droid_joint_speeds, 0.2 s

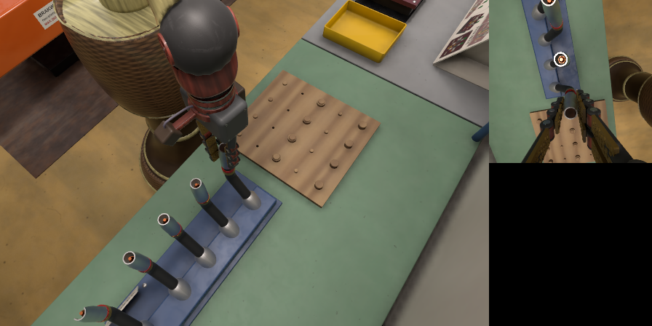R joints 26 10 33 94 0 44 -105, 514 -237 196, 0 0 -100, -98 19 0, 24. Torso joints 266. Camera 719 -423 711, -29 33 -90, 82 58 -5

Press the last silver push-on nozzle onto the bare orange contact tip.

[0.00, 0.03, 0.02, -0.01, 0.00, -0.04, 0.00, 0.91, 0.000]
